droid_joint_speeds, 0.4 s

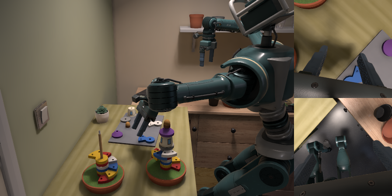R joints 123 54 -98 118 -64 98 -115, 361 -208 298, 0 0 -100, 0 -100 0, 110. L joints 99 67 -113 125 -121 89 119, 412 354 109, 25 40 -88, 84 -54 0, 58. Torso joints 323. Base. Camera -192 1098 649, 55 -74 -38, -81 -59 -1

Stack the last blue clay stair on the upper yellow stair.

[0.00, 0.00, 0.00, 0.00, 0.00, 0.00, 0.00, 0.00, -0.17, -0.46, -0.10, 0.08, -0.20, -0.14, 0.13, 0.47, -0.001, 0.000, 0.000, 0.000]
